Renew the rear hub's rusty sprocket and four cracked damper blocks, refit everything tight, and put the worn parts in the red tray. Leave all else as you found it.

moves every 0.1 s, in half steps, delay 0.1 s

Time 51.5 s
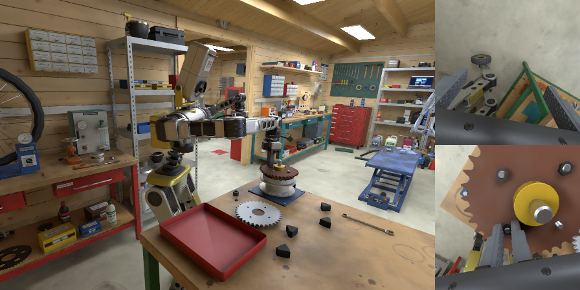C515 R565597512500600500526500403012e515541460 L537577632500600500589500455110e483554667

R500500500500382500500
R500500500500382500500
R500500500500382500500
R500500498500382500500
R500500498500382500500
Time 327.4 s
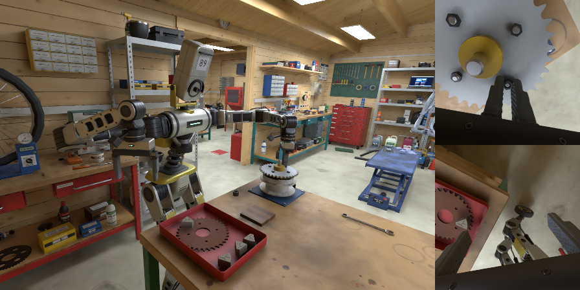C515 R436577419500600500400500507110e373550440 L583597512500600500520500598012e566544582

L500504500500614500500
L500504500500614500500
L500504500500614500500
L500504500500614500500
L500504500500612500500
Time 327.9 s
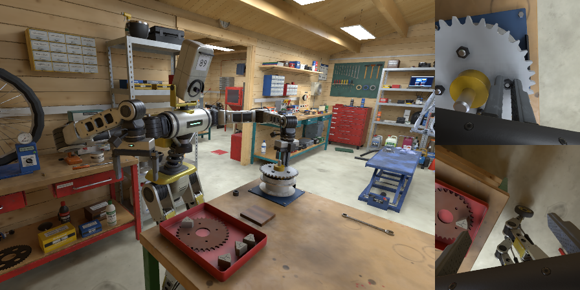C515 R436577419500600500400500507110e373550440 L583597512500600500595500532012e566545582

L500504500500612500500
L500504500500614500500
L500504500500614500500e500498502
L500504500500614500500
L500504500500614500500
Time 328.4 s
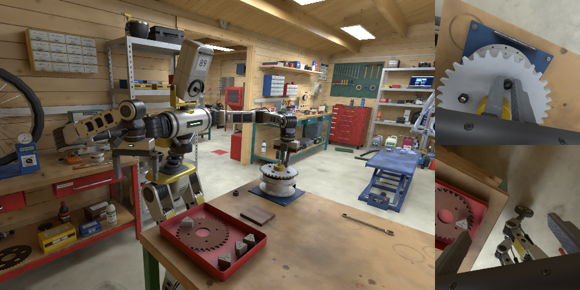C515 R436577419500600500400500507110e373550440 L583597512500600499576499434012e566545582

L500504500502614500500
L500504500502612500500
L500504500500612500500
L500504500500614500500
L500504500500614500500
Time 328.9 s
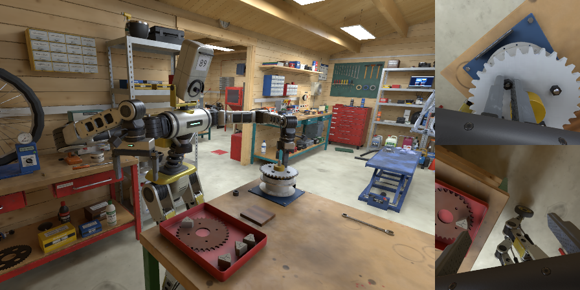C515 R436577419500600500400500507110e373550440 L583597512500600500482500402012e566546582

L500504500500606500500
L500502500500568500500
L500502500502526500510
L500502500502504500507
L500500500500492500500e499494504
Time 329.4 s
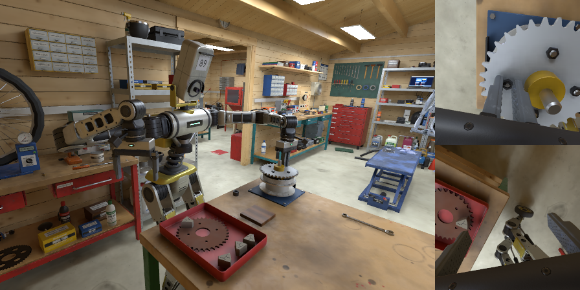C515 R436577419500600500400500507110e373551440 L583597512500600500422500438023e566547582

L500498502498452500500e499492506
Re500498500 L500498502500408500500
L500500500500386500500
L500498498500384500500
L500502500500382500500
